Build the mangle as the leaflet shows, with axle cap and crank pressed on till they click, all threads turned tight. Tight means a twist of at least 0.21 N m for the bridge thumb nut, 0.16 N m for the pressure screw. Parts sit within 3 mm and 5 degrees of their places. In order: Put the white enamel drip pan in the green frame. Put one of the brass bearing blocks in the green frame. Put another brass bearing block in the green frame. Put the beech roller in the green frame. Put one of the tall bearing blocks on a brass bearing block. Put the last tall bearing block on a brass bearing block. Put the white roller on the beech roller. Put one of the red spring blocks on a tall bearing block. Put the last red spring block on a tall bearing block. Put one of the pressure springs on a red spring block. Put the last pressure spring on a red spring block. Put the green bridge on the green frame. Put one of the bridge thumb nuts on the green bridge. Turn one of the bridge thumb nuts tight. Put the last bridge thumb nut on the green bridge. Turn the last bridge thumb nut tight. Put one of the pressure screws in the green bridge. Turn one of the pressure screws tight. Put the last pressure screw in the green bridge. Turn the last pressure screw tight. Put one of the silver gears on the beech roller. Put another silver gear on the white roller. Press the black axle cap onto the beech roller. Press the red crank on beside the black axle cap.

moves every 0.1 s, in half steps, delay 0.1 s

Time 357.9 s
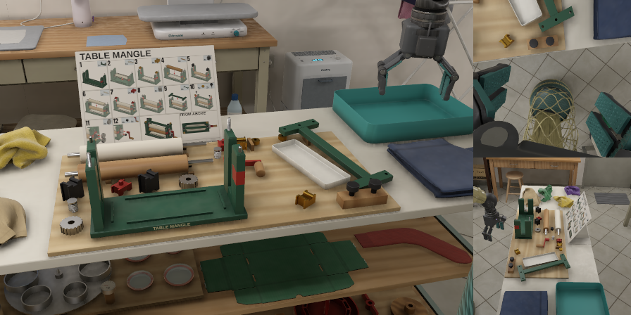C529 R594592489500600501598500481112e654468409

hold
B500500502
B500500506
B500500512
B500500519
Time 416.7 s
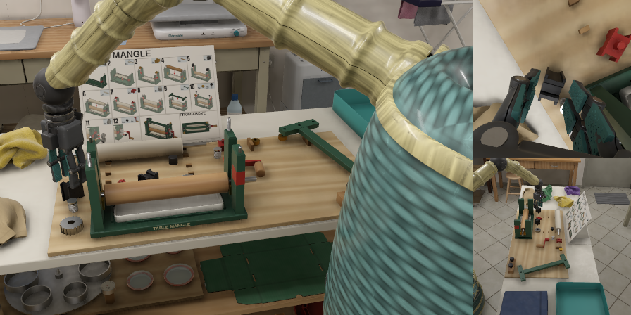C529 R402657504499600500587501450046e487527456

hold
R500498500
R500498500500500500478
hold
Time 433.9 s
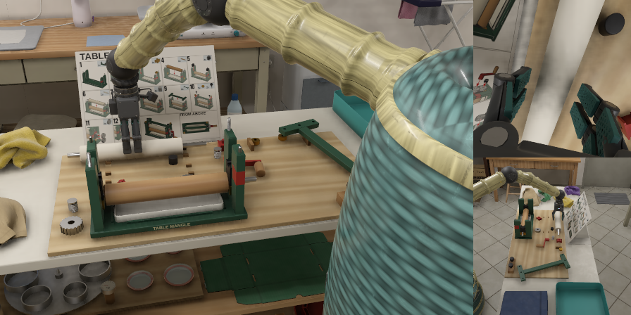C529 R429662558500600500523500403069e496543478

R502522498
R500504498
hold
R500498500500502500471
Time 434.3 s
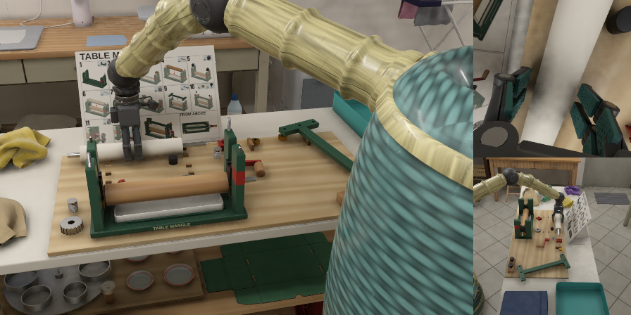C529 R429666558500600500523500403069e495546478

hold
hold
hold
hold
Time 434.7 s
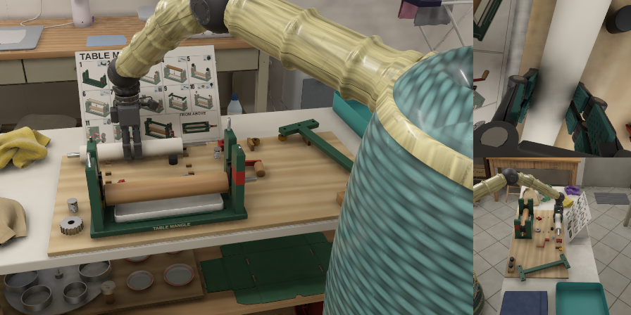C529 R429666558500600500522500403049e495546479

hold
R502478498
R503456492
R511428473
R524406451
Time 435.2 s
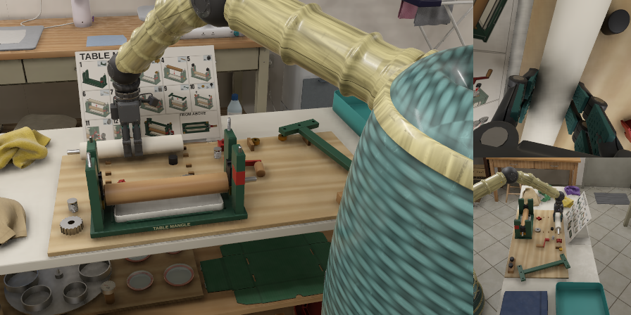C529 R430662557500600500522500402049e496543478

R532400434e521382459
R538408427
R539420425
R539422423
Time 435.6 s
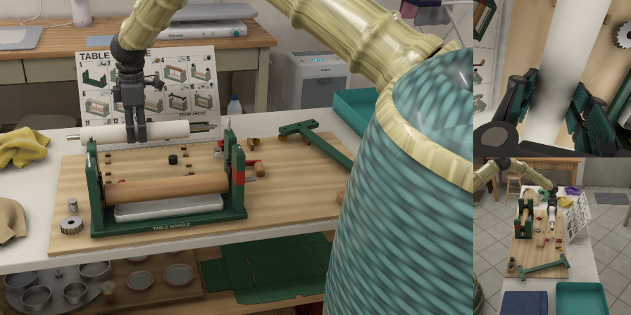C529 R437644543499600501522501403049e500519469

R539420421
R539418421
R541420421
R541424419
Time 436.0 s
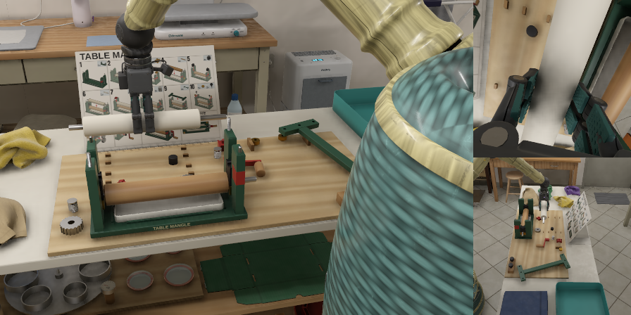C529 R445628526500600501522501403049e506498455

R542430416
R542438414e539430435
R543454418e533442442
R539472425e528454446
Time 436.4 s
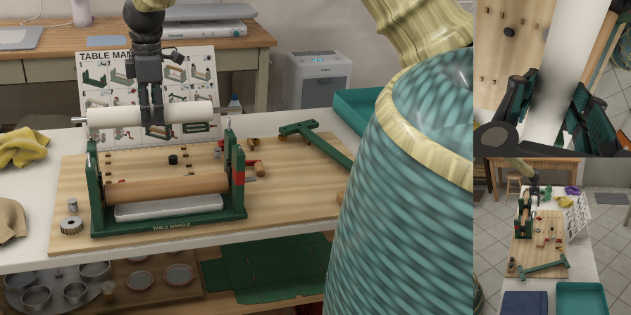C529 R454616508500600501522501403049e514481441

R534490433e519470457
R529504440e512480468
R523520453e502494484
R516534468e492506497
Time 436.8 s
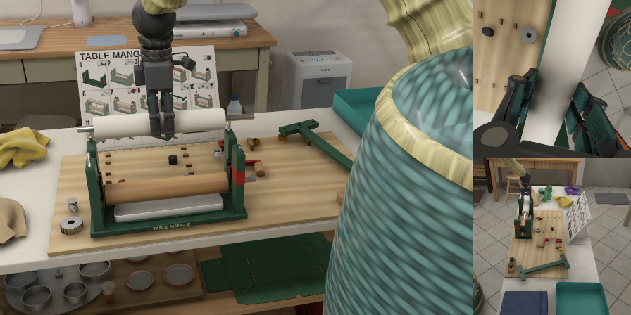C529 R461616494500600500522500403049e518474431

R508550483e479520513
R503560494e473528523
R502558498e473532525
R502546498e480526520
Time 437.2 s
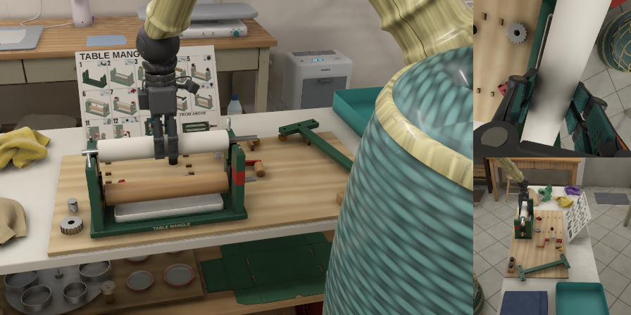C529 R463629491500600500523500403049e514478433

R502522498e490516513
Re496504502
hold
hold
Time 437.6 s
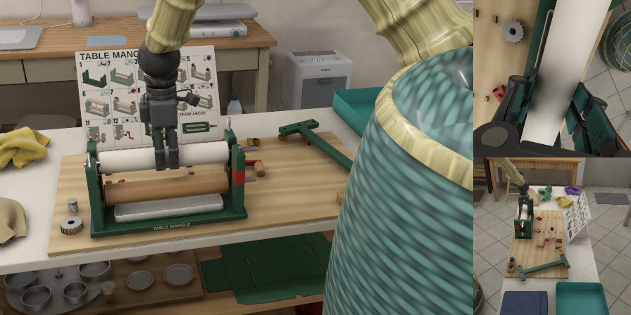C529 R463634491500600500522500403049e511481436

R500504498
R500516498
R500522498
R500520498
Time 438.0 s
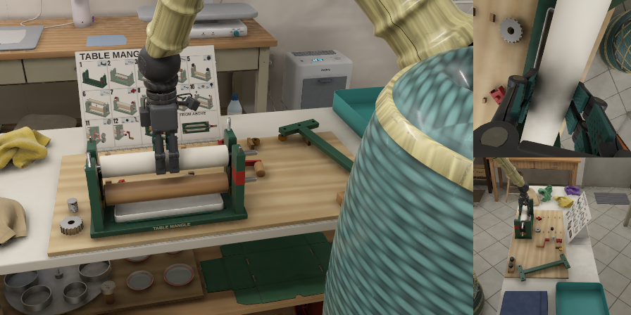C529 R463638491500600500522500403049e510483437

R502518496
R502514496
R500504498
R500496498
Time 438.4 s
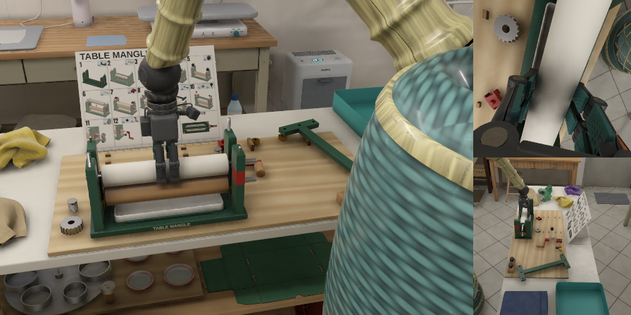C529 R463642491500600500523500403049e508486439

hold
hold
R500502498500500500513
hold
hold
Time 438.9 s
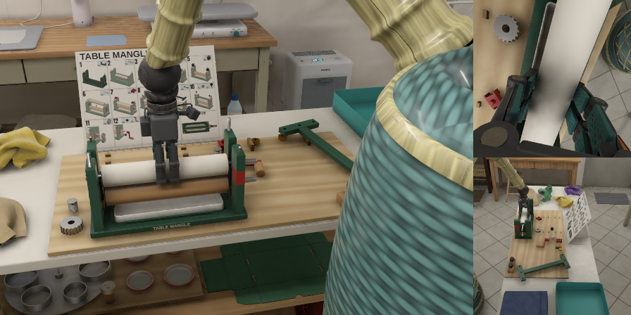C529 R462643491500600500522500403057e508486439

hold
R502486500
R502464500
R500448500500498500500e524470483
